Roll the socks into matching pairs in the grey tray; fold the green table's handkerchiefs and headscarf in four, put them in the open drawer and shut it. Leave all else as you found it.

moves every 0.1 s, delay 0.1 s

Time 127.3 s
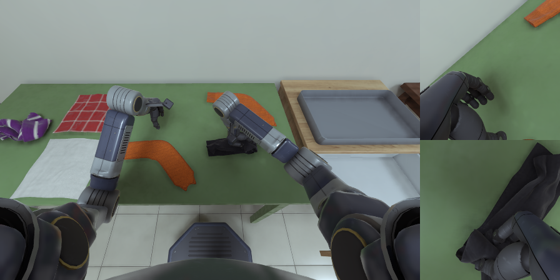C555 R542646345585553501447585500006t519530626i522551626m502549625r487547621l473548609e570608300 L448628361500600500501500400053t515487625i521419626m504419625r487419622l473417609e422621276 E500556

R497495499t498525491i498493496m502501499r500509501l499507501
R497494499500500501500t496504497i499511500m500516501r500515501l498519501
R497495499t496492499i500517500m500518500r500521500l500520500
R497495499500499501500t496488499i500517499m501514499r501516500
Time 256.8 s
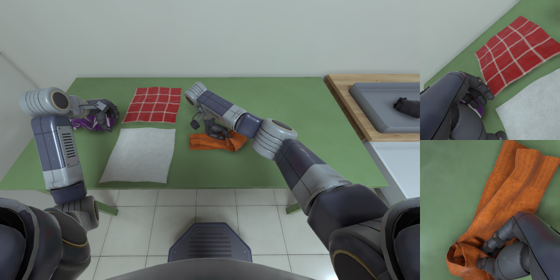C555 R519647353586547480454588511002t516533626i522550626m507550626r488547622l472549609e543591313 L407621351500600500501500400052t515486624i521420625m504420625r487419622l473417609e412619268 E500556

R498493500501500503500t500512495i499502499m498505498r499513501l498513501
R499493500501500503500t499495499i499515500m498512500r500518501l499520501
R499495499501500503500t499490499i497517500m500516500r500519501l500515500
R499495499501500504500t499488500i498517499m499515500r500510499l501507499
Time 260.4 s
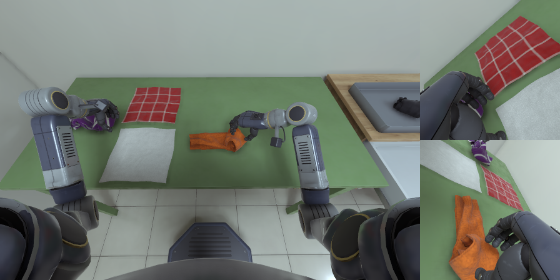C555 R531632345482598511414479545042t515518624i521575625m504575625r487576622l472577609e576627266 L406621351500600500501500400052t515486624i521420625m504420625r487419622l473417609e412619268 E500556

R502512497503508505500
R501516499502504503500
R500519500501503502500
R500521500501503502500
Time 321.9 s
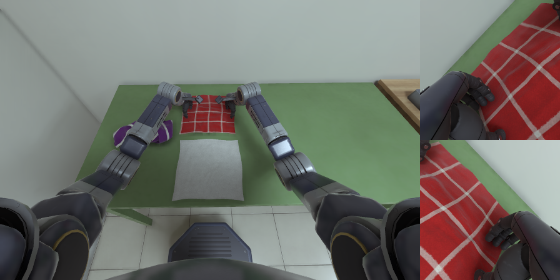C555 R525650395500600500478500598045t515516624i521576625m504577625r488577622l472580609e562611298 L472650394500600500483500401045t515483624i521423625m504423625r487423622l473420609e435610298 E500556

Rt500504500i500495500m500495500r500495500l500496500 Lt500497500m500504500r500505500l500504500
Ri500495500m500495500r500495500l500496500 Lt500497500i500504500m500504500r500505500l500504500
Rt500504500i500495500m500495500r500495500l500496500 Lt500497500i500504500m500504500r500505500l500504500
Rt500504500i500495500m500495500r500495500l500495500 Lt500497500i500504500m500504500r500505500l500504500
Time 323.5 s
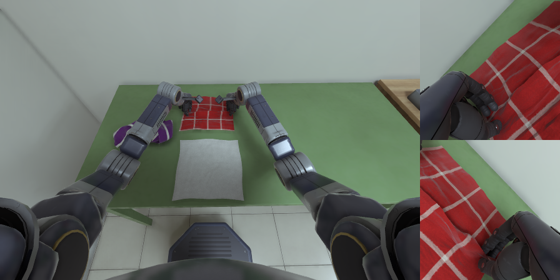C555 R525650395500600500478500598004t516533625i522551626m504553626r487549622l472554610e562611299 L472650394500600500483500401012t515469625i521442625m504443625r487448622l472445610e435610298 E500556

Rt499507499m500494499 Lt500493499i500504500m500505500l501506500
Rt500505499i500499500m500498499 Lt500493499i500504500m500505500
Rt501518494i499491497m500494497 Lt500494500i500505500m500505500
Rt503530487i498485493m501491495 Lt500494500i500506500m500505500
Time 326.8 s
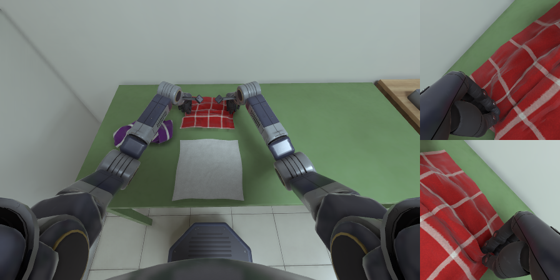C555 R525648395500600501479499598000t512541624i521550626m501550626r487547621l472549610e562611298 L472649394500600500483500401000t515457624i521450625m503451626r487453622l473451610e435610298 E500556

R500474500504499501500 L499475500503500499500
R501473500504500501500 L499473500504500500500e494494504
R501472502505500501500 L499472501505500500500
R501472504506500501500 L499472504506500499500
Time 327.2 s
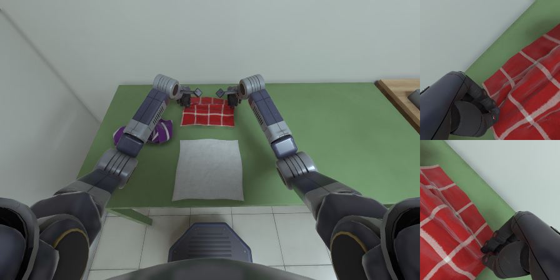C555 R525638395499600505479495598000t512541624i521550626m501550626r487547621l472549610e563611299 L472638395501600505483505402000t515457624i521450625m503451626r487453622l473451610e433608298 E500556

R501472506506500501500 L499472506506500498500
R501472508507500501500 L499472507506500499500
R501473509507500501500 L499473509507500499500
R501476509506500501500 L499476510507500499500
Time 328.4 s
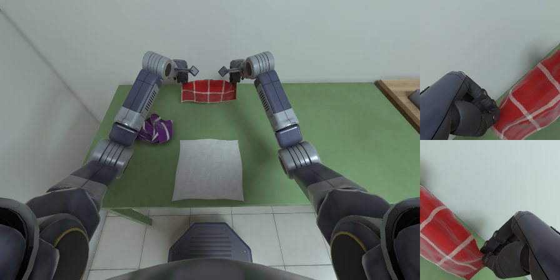C555 R525614405495597525480474594000t512541624i521550626m501550626r487547621l472549610e563605304 L471614404505597525484526405000t515456624i521450625m503451626r487453622l473451610e432603303 E500556

hold
hold
hold
hold
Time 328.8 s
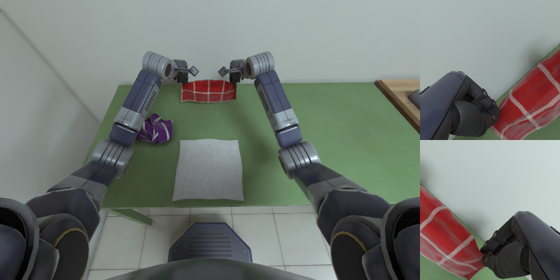C555 R525614405495597525479474594000t512541624i521550626m501550626r487547621l472549610e564605304 L471614404505597525484526405000t515456624i521450625m503451626r487453622l473451610e432603303 E500556

hold
R501499499
hold
hold
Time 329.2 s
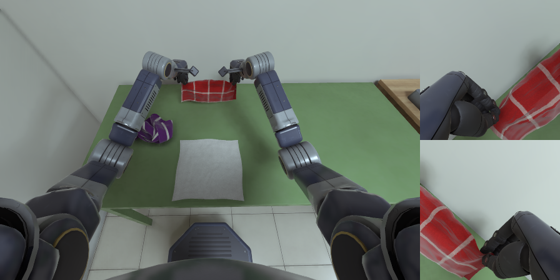C555 R525614405495597525479475594000t512541624i521550626m501550626r487547621l472549610e564605304 L471614404505597525484526405000t515456624i521450625m503451626r487453622l473451610e432603303 E500556

hold
hold
hold
hold
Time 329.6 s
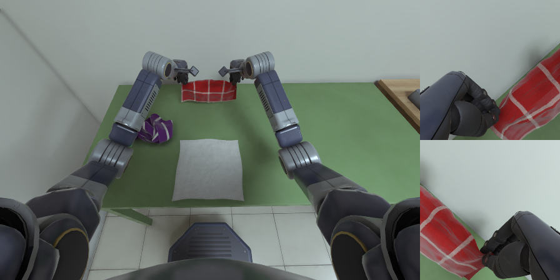C555 R525614405495597525479475594000t512541624i521550626m501550626r487547621l472549610e564605304 L472614404505597525484526405000t515456624i521450625m503451626r487453622l473451610e432603303 E500556

hold
hold
hold
hold
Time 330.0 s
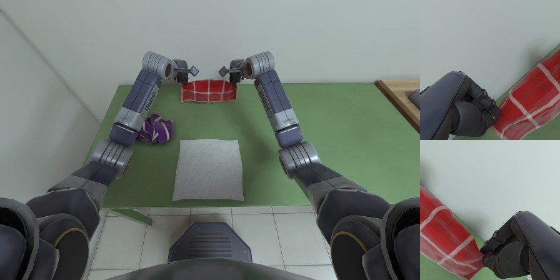C555 R525614405495597525479475594000t512541624i521550626m501550626r487547621l472549610e564605304 L472614404505597525484526405000t515456624i521450625m503451626r487453622l473451610e432603303 E500556

hold
R500504496502500501500 L499504496502500500500
R500509493504500501500 L499509493504500500500
R501512491506500501500 L500512490505500499500
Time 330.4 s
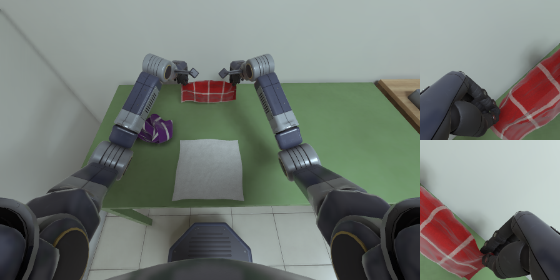C555 R525615404494596527480473594000t512541624i521550626m501550626r487547621l472549610e564606303 L471615404505596527484527405000t515456624i521450625m503451626r487453622l473451610e431604301 E500556

R501512490506500501500 L500512489506500499500
R501514489504500501500 L500513489505500500500
R501514488503500501500 L500514488504500500500
R501515487503500501500e504513483 L500515486503500499500
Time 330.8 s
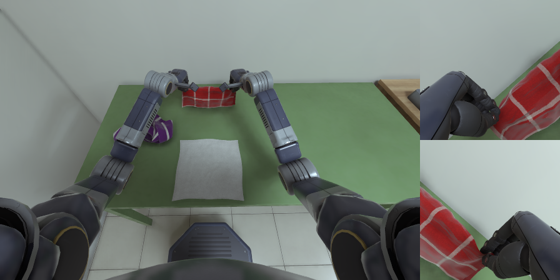C555 R525621401493594534480465592000t512541624i521550626m501550626r487547621l472549610e565614295 L472621400506594535484535408000t515456624i521450625m503451626r487453622l473451610e431611294 E500556

R500515486503500501500 L500515485502500499500
R500515484503500500500 L500515485503500500500e498513482
R500515483503500500500 L500515484503500500500
R500515483503500501500 L499515483503500499500
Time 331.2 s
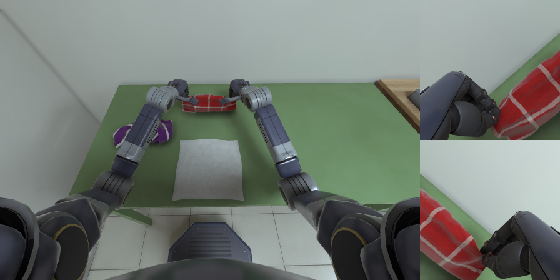C555 R525628394492592538481461590000t512541624i521550626m501550626r487547621l472549610e565620287 L472628394506592539484539409000t515456624i521450625m503451626r487453622l473451610e430618286 E500556

R501515483503500501500 L500515482503500499500
R501515482 L500515482
R500514482 L500514483
R501513483 L500514483
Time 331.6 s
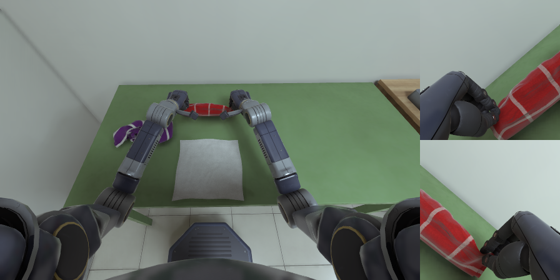C555 R525635387491591541481458589000t512541624i521550626m501550626r487547621l472549610e564626276 L472635386507591542485542411000t515456624i521450625m503451626r487453622l473451610e432625275 E500556

R501513483 L500513482
R501513482 L500513482
R501512482 L500512483
R500511483 L500511484
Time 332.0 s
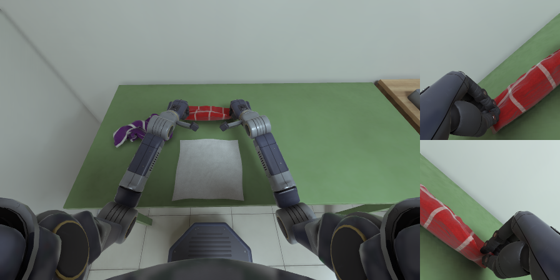C555 R526641380491591541481458589000t512541624i521550626m501550626r487547621l472549610e563630267 L472641379507591541485542411000t515456624i521450625m503451626r487453622l473451610e435629266 E500556

R500509484 L500509484
R501508485 L500508484
R501507486 L500508486
R500507487 L500507487
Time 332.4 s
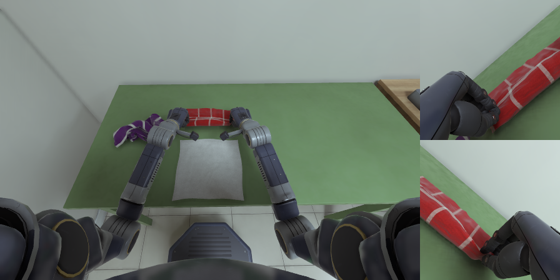C555 R526645373491591541481458589000t512541624i521550626m501550626r487547621l472549610e561632259 L472645372507591541485542411000t515456624i521450625m503451626r487453622l473451610e438631258 E500556

R500505489 L500505489
L500502493
R501501498
R500500499
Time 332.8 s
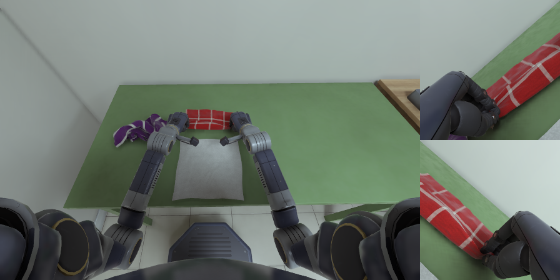C555 R526647370491591541481458589000t512541624i521550626m501550626r487547621l472549610e559633254 L472647369507591542485542411000t515456624i521450625m503450626r487453622l473451610e440632253 E500556

hold
R500499499
hold
Rl500501500 Lt504470484i498518492m501510494l500499500
R500499499499500500500t505520491i499491496m502497497r499508502l499506501 Lt502484492i499507496m501501497r499492501l497492501
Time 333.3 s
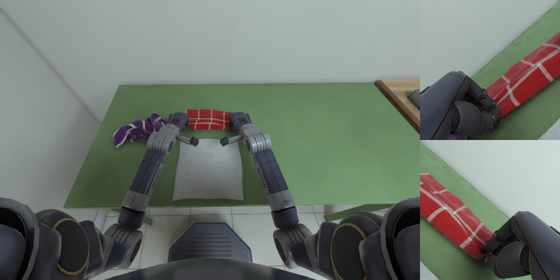C555 R526647370491591541481458589000t512541624i521550626m501550626r487547621l472549610e559633254 L472647369507591541485542411000t515456624i521450625m503451626r487453622l473451610e440632253 E500556

R500498499498500499500t503493500i500514502m501515500r499521502l497521502 L499499498498500500500t501509500i501485502m500486500r498476503l497478502
R500498498t502473501i500525501m501524500r499532502l499528500 L499498498t501526502i501475500m502471501r500470501l498472500
R500498498498499500500t502469501i500528499m501524500r500522500 L500497499498500501500t500534502i500476500m501476500r500479499l502476499
R500497498497499500500t501477500m502513499r502509498l503515498 L501497498498500501500t499525501i499483499m501486499r502492498
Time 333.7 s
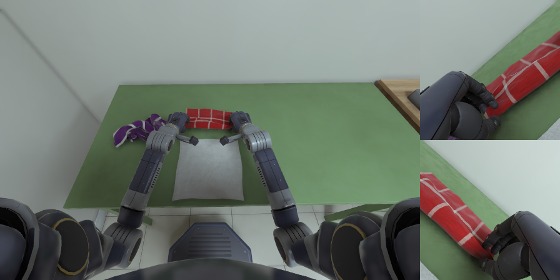C555 R526647369492592539481460590025t515527625i521567627m502567626r486572624l470572611e560632255 L472647368507592539485540410023t516470624i522432626m503431626r486428624l470427611e440632253 E500556

R500497498498500499500t500491499m501509499r501505498l502508499 L501497498498500501500t500511499i499491499m501493499r501494498l502493499
R499498498498500499500i500502500 L500498498498500500500t500503500i499496500l501497499
R500498499498500500500m500504500 L500498499498500500500
R500498499498500500500t500501500 L500498499498500501500
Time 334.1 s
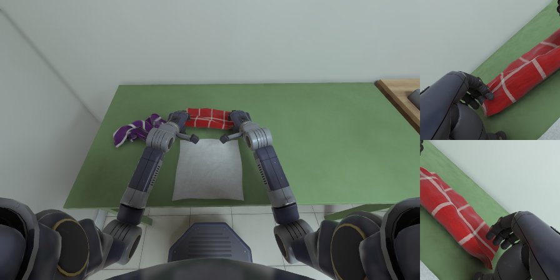C555 R526646369493593536480464591053t515512624i521581625m504579625r487580622l472583610e560632257 L472646368507593536484537408052t515487624i521419626m504420625r488420621l472417609e439632255 E500556

R500497498498500500500 L500496498497500501500
R500490497496500499500 L499490497496500501500
R501484496495500499500 L499485496495500501500
R501481495494500499500 L500482495494500501500
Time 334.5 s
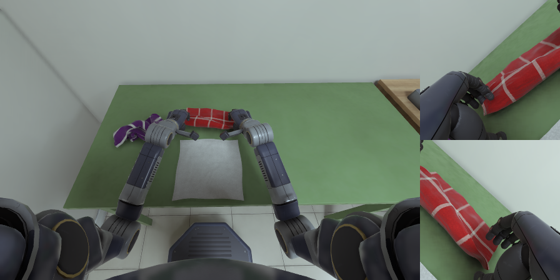C555 R526643368493595531480468593052t515513624i521580626m504580625r487581622l472583610e561632259 L472643367505595531484532406053t515487625i521419626m504420625r488419621l472417609e438631258 E500556

R501481493493500498500 L500481493493500501500
R500485491493500498500 L499484491493500501500
R500490488493500499500 L500489488493500501500e493495512
R500492483494500499500 L501492483494500501500e495497505
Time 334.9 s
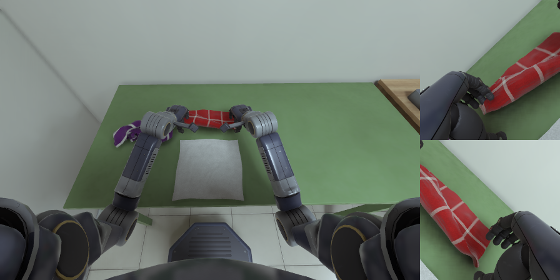C555 R526637364496598521479479595052t515513624i521580626m504580625r487581622l472583610e562630266 L472636363504598521484521404053t515487625i521419626m504420625r488419621l472417609e435629265 E500556

R500494479495500499500 L501494479495500501500
R500495475495500499500 L501495475495500501500
R500495471495500499500 L501496472495500501500
R500496469495500499500 L501496469495500501500
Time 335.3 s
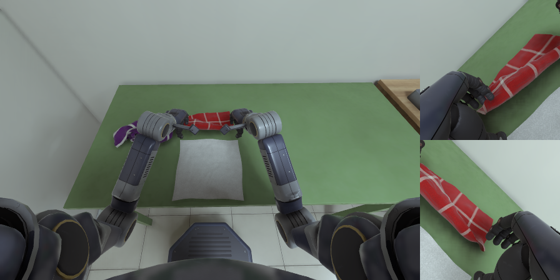C555 R527634354497599513479487597052t515513624i521580626m504580625r487581622l472583610e562630265 L472634353502599513483513402053t515487625i521419626m504420625r488419621l472417609e435629264 E500556

R500497468495500499500 L501496467495500501500
R500497468495500499500 L501497468495500501500
R500498468495500499500 L501498469495500501500
R499499471495500499500 L502499471495500501500
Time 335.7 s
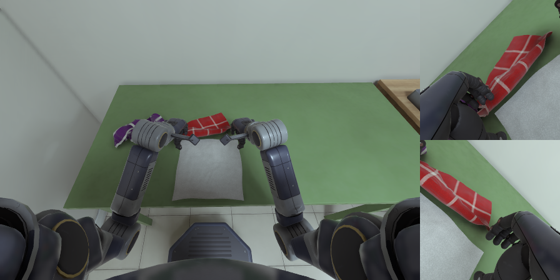C555 R527633340499600506479494598052t515513624i521580626m504580625r487581622l472583610e560632259 L473633339501600506483506402053t515487625i521419626m504420625r488419621l472417609e438631258 E500556

R499499474495500499500 L502500474495500501500
R500503477 L501503477
R500507480 L501506480
R499511482499500499500 L501510482
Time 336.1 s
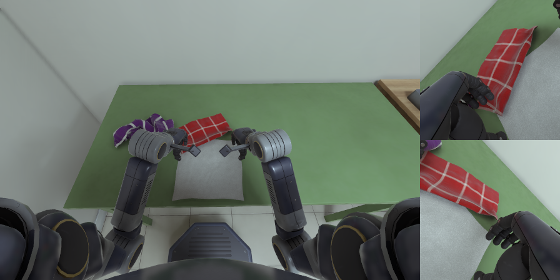C555 R527634329500600501479499598052t515513624i521580626m504580625r487581622l472583610e558633251 L473634328500600501483501401053t515487625i521419626m504420625r488419621l472417609e442633250 E500556

R500514484 L500514484499500500500
R500515486 L500516487
R500514489 L501514489
R500508494 L501508493
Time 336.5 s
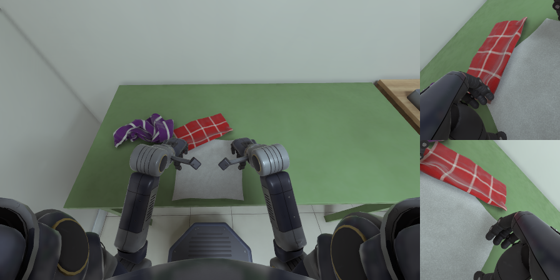C555 R527640323500600500479500598052t515513624i521580626m504580625r487581622l472583610e554633239 L474640322500600500483500401053t515487625i521419626m504420625r488419621l472417609e449633237 E500556

hold
R500500499
hold
hold
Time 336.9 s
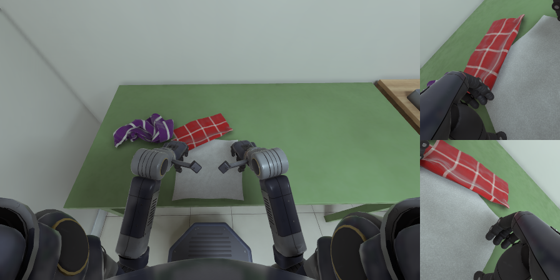C555 R527642322501600500479500598052t515513624i521580626m504580625r487581622l472583610e553632235 L474641321500600500483500401053t515487625i521419626m504420625r488419621l472417609e452632233 E500556

hold
R506489500 L500494504500503500500t500505500i500495500m500495501r500495500l500496500
R513479501 L500488510500507500500m500495501
R517476502 L501484514500508500500m500496500
R519477502 L502483515500509500500l500498500
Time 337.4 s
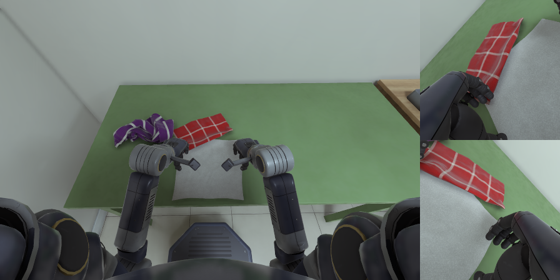C555 R529637322501600500479500598052t515513624i521580626m504580625r487581622l472583610e554633239 L474639323500600500478500402060t515491625i521416626m504416626r488416621l472414609e448633239 E500556

R523481502 L503485516501510500500l500499500
R527487501 L503487517501510500500e478495535
R530490501 L503491518500511500500
R532491502 L504496519500512500500
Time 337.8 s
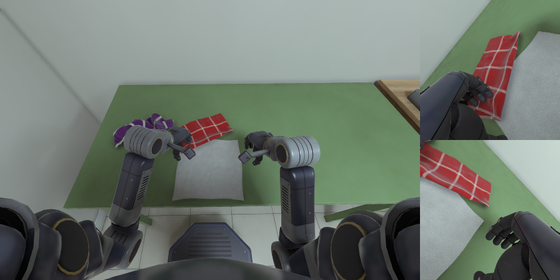C555 R540629323500600500479500598052t515513624i521580626m504580625r487581622l472583610e556633246 L475632331500600500464500407063t515492625i521415626m504415625r488415621l472412609e438632255 E500556

R535491502 L506498520500512499500
R537492502 L508499520500512499500
R539493502e514498513 L509500521500513500500
R541493502 L510501522501513500500
